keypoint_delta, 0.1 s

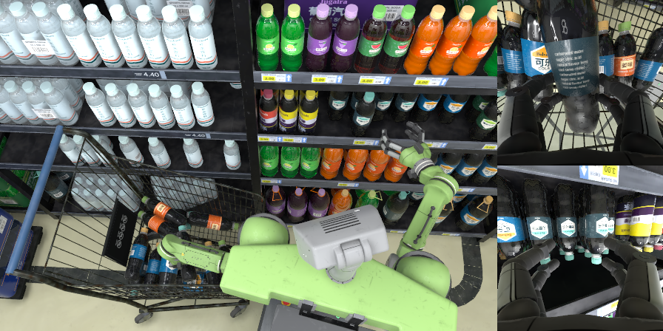R 424 1232 759, -30 23 92, -95 -2 -31, 73, tips 18 -45 146, 18 44 147, -18 44 147, -18 -44 147. L -347 1745 479, 6 100 7, 100 -6 5, 57, tips 18 32 146, 18 -41 146, -18 -36 146, -18 37 146. Base. Camera 2432, -5 88 47, 100 5 0

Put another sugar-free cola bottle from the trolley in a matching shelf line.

R507483490472484514438477453t500486500i500515500m500515500r500485500 L505464516500491530530495548t500466486i500552479m500551476r500449478 B500500500
